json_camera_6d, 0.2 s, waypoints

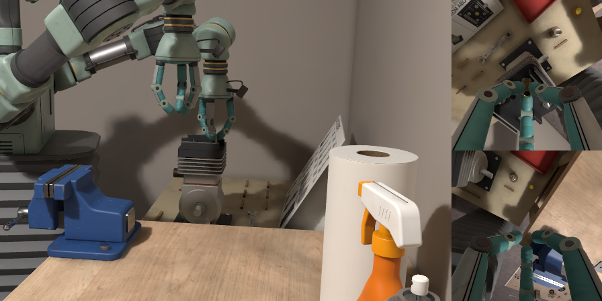R -98 -90 1123, -3 98 21, -10 20 -97, 16, tips 0 -16 147, 14 9 147, -14 8 146. L -28 -39 1354, -2 98 21, -24 20 -95, 7, tips 0 12 145, 9 -6 145, -10 -6 145. Base. Camera 494, 3 -98 -21
{"right": {"position": [-0.098, -0.090, 1.123], "rotation": [0.995, 0.050, -0.088, -0.096, 0.205, -0.974], "gripper": 0.016, "thumb": [0.000, -0.016, 0.147], "index": [0.014, 0.009, 0.147], "middle": [-0.014, 0.008, 0.146]}, "left": {"position": [-0.028, -0.039, 1.354], "rotation": [0.971, 0.068, -0.229, -0.238, 0.199, -0.951], "gripper": 0.007, "thumb": [0.000, 0.012, 0.145], "index": [0.009, -0.006, 0.145], "middle": [-0.010, -0.006, 0.145]}, "base": [0.000, 0.000, 0.000]}

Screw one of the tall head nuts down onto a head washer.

{"right": {"position": [-0.099, -0.090, 1.123], "rotation": [0.995, 0.049, -0.088, -0.096, 0.205, -0.974], "gripper": 0.016, "thumb": [0.000, -0.016, 0.147], "index": [0.014, 0.009, 0.147], "middle": [-0.014, 0.008, 0.146]}, "left": {"position": [-0.029, -0.041, 1.353], "rotation": [0.639, 0.170, -0.750, -0.769, 0.117, -0.629], "gripper": 0.013, "thumb": [0.000, -0.008, 0.133], "index": [-0.017, 0.008, 0.125], "middle": [0.014, 0.009, 0.126]}, "base": [0.000, 0.000, 0.000]}
